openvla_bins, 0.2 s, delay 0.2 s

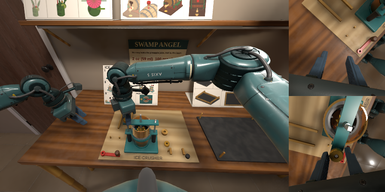R -77 99 443, 0 80 60, 47 53 -71, 34. L -280 102 470, 30 65 70, 47 53 -70, 41. Base. Camera 550, 0 -80 -61

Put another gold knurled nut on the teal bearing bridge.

128 128 128 128 63 81 79 128 128 128 128 128 128 94 128 128 128
